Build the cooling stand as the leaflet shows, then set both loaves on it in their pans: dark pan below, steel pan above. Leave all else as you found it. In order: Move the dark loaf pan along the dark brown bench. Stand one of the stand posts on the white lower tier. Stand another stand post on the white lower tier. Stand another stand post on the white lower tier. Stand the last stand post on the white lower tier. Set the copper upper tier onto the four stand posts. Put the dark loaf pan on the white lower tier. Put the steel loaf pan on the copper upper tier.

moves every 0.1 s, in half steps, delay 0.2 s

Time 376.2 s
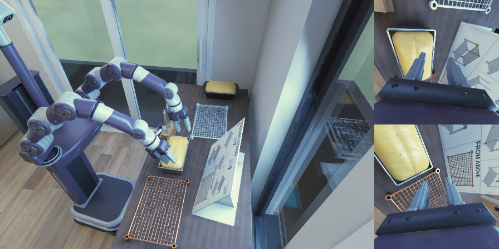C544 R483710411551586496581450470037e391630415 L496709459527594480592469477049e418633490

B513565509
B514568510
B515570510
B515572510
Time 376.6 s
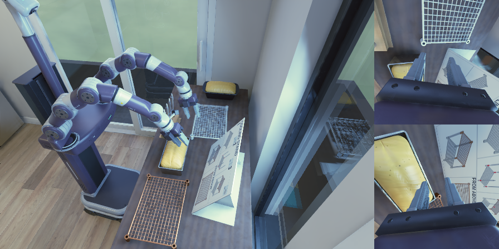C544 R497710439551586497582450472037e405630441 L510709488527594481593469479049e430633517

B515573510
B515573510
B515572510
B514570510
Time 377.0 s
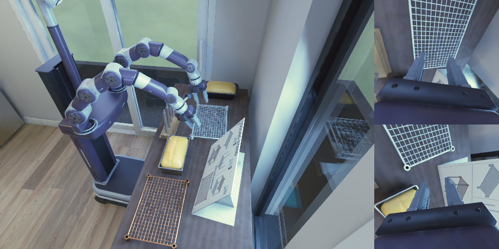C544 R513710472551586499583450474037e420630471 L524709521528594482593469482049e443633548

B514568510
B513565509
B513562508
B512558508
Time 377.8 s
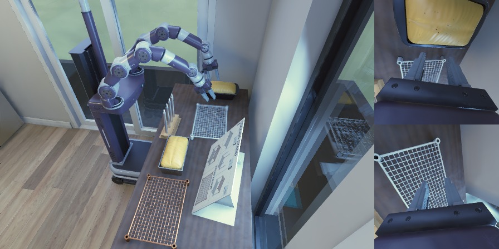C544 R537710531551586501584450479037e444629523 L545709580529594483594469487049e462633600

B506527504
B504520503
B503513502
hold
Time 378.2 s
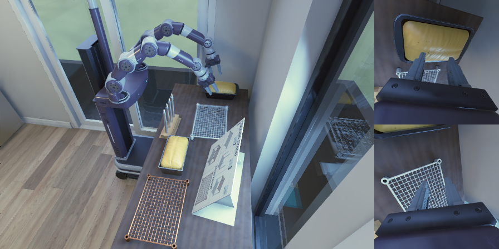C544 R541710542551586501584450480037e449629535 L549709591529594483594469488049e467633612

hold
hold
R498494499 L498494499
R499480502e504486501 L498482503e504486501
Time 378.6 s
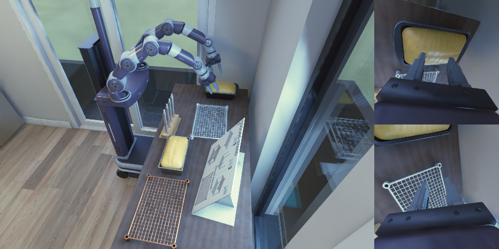C544 R541710542551586502584450479037e449629536 L549709592529594483594469488049e467633614

R499464502e503468499 L498464503e503468499
R497450501e502456501 L497448501e503458499
R496446499e500456500 L497444498e503458499
R497446501e500458500 L497448498e503458499
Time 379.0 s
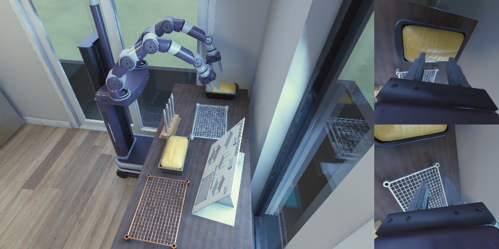C544 R542703543551586502584450480037e449623536 L549703592529594483594469488049e467627614

R498454499e503460499 L497456501e503462499
R498468499e507466500 L497468501e506466499
Re507480500 L498482499e506478499
R497496501
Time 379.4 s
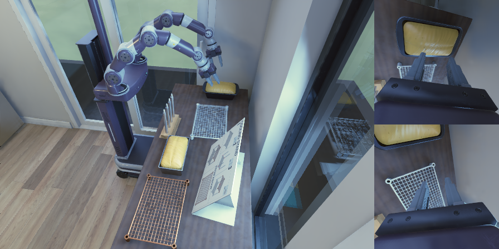C544 R542694543551586502584450480037e449614536 L549693592529594483594469488049e467618614

hold
hold
L497496501
R499500502 L498500503
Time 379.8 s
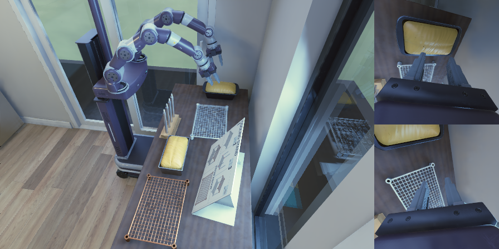C544 R542694543551586502584450480037e449613536 L549693592529594483594469488049e467617614

R507518512 L505518513
R515540525 L516540526
R526562540 L526562540
R534576550 L532578548
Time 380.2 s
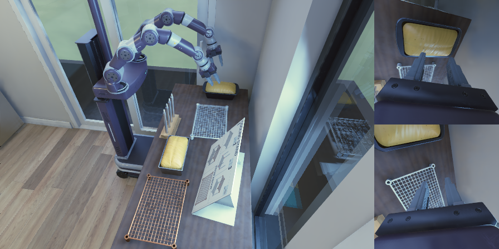C544 R543698545551586502584450480037e452617537 L551697594529594483594469488049e469620615

R536582551 L533582554
R532578548 L531578550
R525562538 L524562540501498498500
R515544527501498498500 L515544527
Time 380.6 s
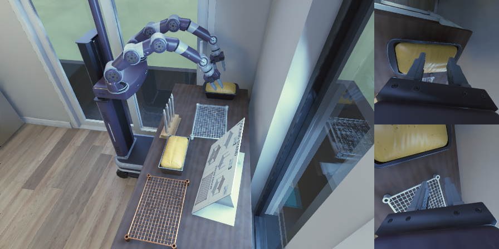C544 R551715555550586502585451480037e461632543 L558714605528594483595470488049e478632620

R505522513 L507520514
R499506504
hold
hold
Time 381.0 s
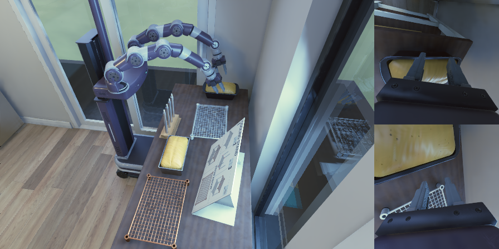C544 R553721559550586502585451480037e463638545 L561720609529594484594469488049e480638621

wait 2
L496496499
R496496499
R496494499
hold
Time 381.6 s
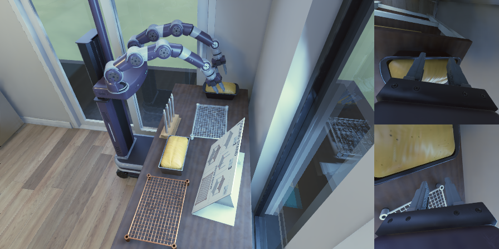C544 R553721559551586502585451480037e463638545 L561720609529594484594469488049e480637621

hold
hold
R502522501 L500520500
R508546503 L501544498
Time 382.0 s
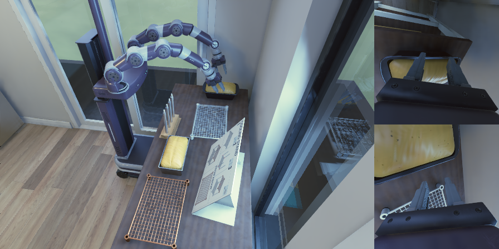C544 R553721559551586502585451480037e463638545 L561720609529594484594469488049e480637621

R511566505 L504564498
R513568506 L508566496
R509556511 L504556491
R507536514 L498536484
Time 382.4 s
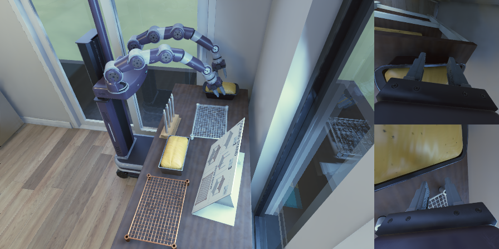C544 R556735561550586502585451480037e467649546 L562734609528595484595470488049e483647621

R502516516 L495516482
R498504513 L494502484
R499496512 L495498487
R499496509 L496496488
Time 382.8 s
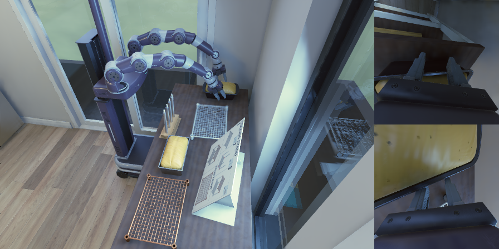C544 R557738564551586502585451480037e468656548 L562737606529594484594469488049e483650619

R500496507
hold
hold
R499496509 L495498487
R499492512 L494494484
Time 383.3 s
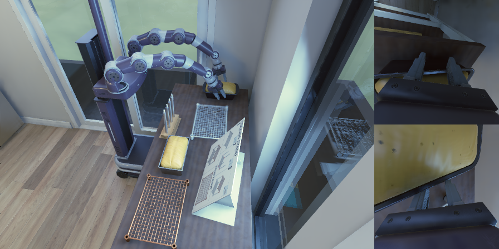C544 R557738564550586502585451481037e468657549 L562737605529594484594469488049e483650619

R498474513 L492474483
R495452514501498498500 L487454484497496501500
R488438514502488497500 L467442485496486499500
R477444513502476497500 L440450486496476499500
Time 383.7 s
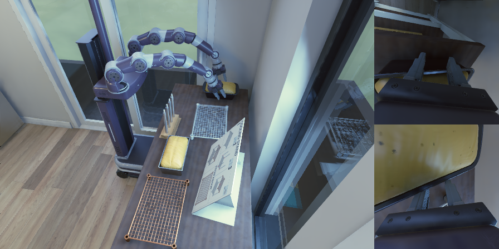C544 R557735564550587502585451482037e467653548 L562734605529595485595469489049e482646619

R467458514501470498500 L424458484498470499500
R466466515503466499500 L419466484497466501500
R467474516503466499500 L420472482497466501500
R467474516503466499500 L424474480497466501500
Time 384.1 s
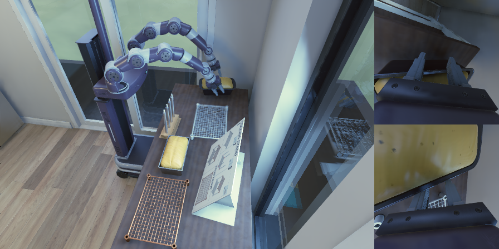C544 R551727565549586514587451502038e464641545 L545726605533594492594468512049e474629617

R466476518503466499500 L426474477499466502500
R466478518503464499500 L429472473497466501500
R463480519503464499500 L434474470497466501500
R464482517503466499500 L439476466497466501500
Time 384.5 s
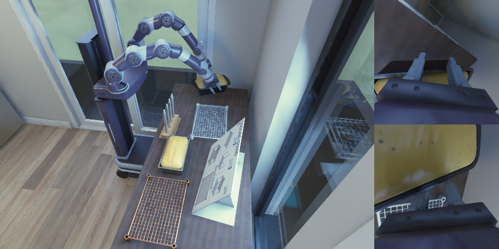C544 R546723565544586524584451521037e462636542 L531724604534594500589468532050e464618613

R466486515503466499500 L444476462496468499500
R468490515503468499500 L452478460494468498500
R471492514502474501500 L465482462494474498500
R477494513502480501500 L481482468495480497500
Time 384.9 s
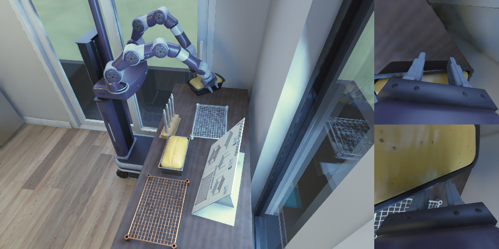C544 R541721565538586534577450540037e461633539 L518721600532594508579468552050e456613609

R481498514503488502500 L497484476
L507486483495496497500
hold
hold
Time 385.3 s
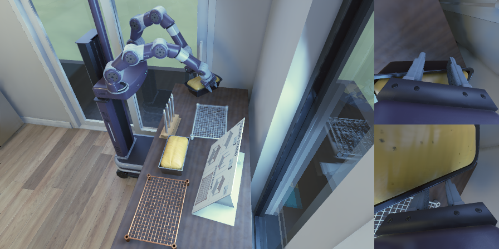C544 R540720565535586537573450546037e461634538 L514720598531594511575469559050e453612607

R484496513502496501500 L508486484
R481496514502490501500 L501486477495492497500
R477496513502484501500 L490486469495484497500
R471496511503476502500 L479484459494476494500
R466498511503470502500 L473482455494470494500
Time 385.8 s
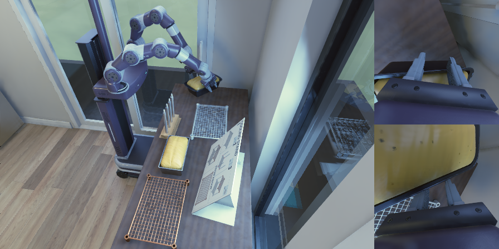C544 R540720565534586538571450549037e461633537 L512721597530595513573469561050e452612606

R459502514503466502500 L466486453493468496500
R453506519503466502500 L463490455493466496500
R444510525502464504500 L458494462493466496500
R437514530502464504500 L455496467493466496500
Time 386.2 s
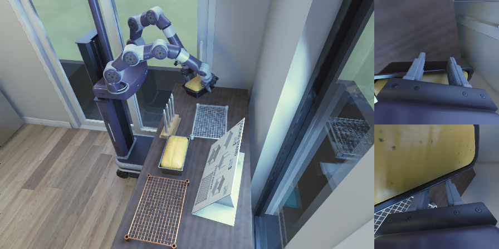C544 R536719565526586544560450563037e461634535 L502720591527594519559468574050e447612601

R428520536501464503500 L449502472494466494500
R420524540501464503500 L444506479494464494500
R412528544501464506500 L441512484494464494500
R408534547501464506500 L439516487494464494500
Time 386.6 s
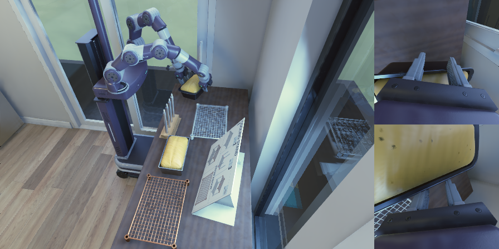C544 R527722570516586549543450575038e460633537 L489723587522594525540468586050e441612597

R408542547501466506500 L443524491496466495500
R415546539500470507500 L453528490496470495500
R433548524500478507500 L475532490496480495500
R453546512 L500530490496488495500
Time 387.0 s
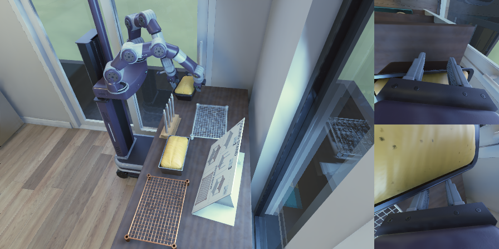C544 R514728578505586551526449582038e459634541 L473729587517594530520467592050e437615593

R466532504 L513516492496494495500
hold
hold
hold
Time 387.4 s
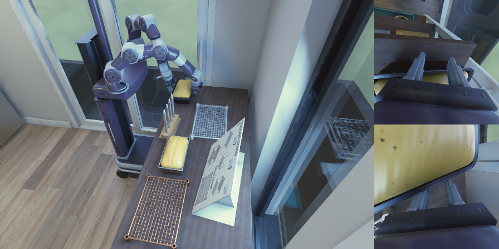C544 R511735580502586551522450584037e459637542 L469736586515594530515468593050e438619591

R472516503 L517500492
R472526503 L520510492
R473522504 L520508492
R472514503
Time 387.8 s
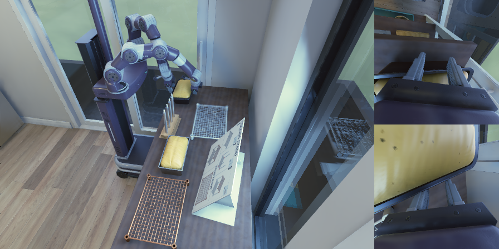C544 R510736581502586551521450584038e460639542 L468737586515594530515468593050e439620590

hold
hold
R486510500 L501500496
R501506496 L485498497
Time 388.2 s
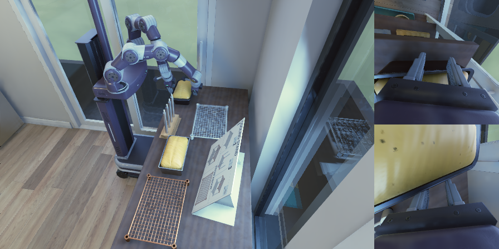C544 R511737581502586551521450584038e460640542 L469737586516594529515468594049e439620590

R514480490 L474480499
R522452486 L471458500
R518432481498506496500 L482438495500504500500
R513424477497512493500 L492432497500512500500
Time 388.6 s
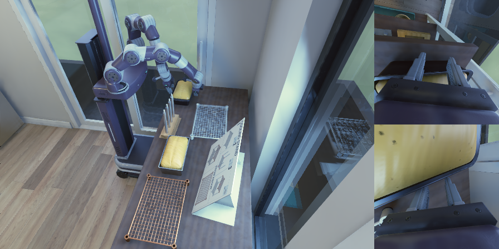C544 R513735579499586551521450584037e461640541 L466735586517594529513469594049e434616592

R518430474497522491500 L505444503499520502500
R521444473495530489503 L512462511501528503500
R525452471492532487500 L514474515502530501500
R525454471490534486500 L516476516502532501500
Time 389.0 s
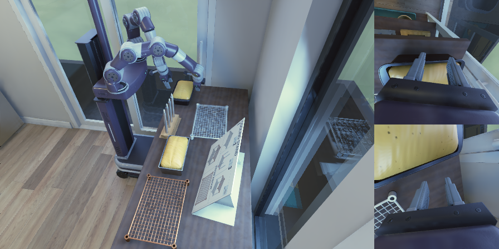C544 R517721574509586549529450582038e456628538 L465723586520595526523470592049e430608598

R523452470489534488500 L515476517502532501500
R519452469488534489500 L514474515500532500500
R511454466487532491500 L516472516500534500500
R502458465485528490500 L518472517502536501500
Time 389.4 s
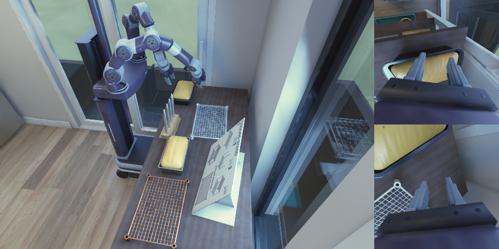C544 R522712568528588539544452576040e449619538 L469718589524595521545470584049e428604604

R490462464485524490500e482480502 L518472517502536501500e495474521
R476466464484518492500e477486502 L515474517500536500500e499472519
R456474465481512492500 L515474517500536500500
R440480467481506492500 L516472516503536499500
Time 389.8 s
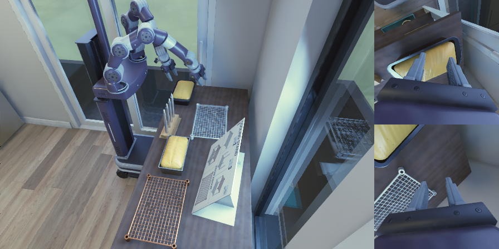C544 R522703559541588522555457571040e441611538 L473712593528595513568471567049e427599609

R423488467483498493500 L517472518503536499500
R410496468483492493500 L517472518502538501500
R399504470483486493500 L516474516502536501500
R395508473485482494500 L514474515503534499500
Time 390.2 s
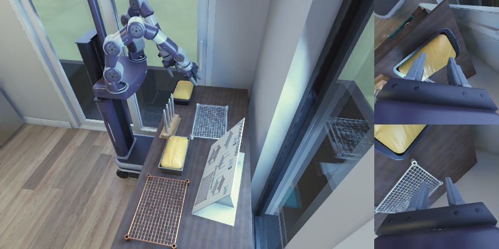C544 R509700553547587512554461575040e428603538 L476707596530595506582471549049e426594613

R393512469485482494500 L514474515503532499500
R394518464481484492500 L513474516503532499500
R398524458478488490500 L513474516502534501500
R404528449472494491500e486476500 L515472517502536501500e496494509
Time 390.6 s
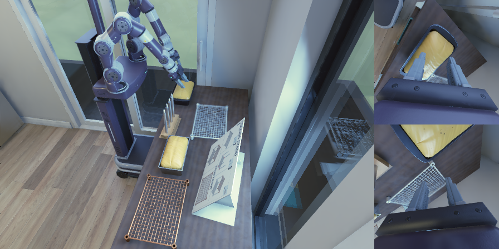C544 R488701547551585508542467584040e413598535 L480702599530595499592471527049e425590617

R418532440468502493500e507490504 L518474517502536501500e488498518
R433536438467508495500e522508510 L516476516503534499500
R449536439466514496500e532522517 L510478514503530499500
R465530445468518498500e539524521 L509482511503524499500
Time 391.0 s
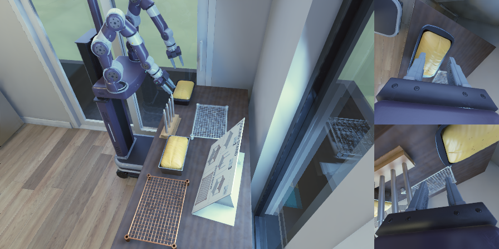C544 R470707536557582494538480590040e412595536 L483697602528596493596472503049e423589620

R477524455476516500500e540524520 L506488509502518501500
R485518468482512502500e530520516 L506492506500512500500
R492510483489508502500e515512510 Le502496501
hold
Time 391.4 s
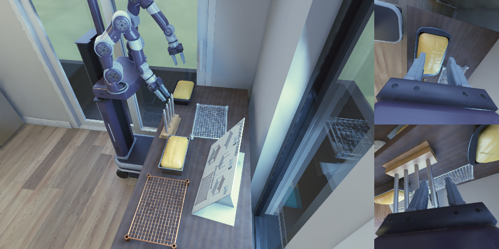C544 R463713525557577471548498588040e419600539 L485693604526596489595472487049e422589622

hold
hold
hold
hold
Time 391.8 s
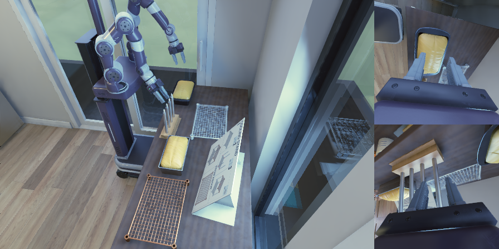C544 R463713525556577468549500587040e419600540 L485693604526596488595472486049e422589622

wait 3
R509514494
R521528487
R527536482 L500500500
R528538483
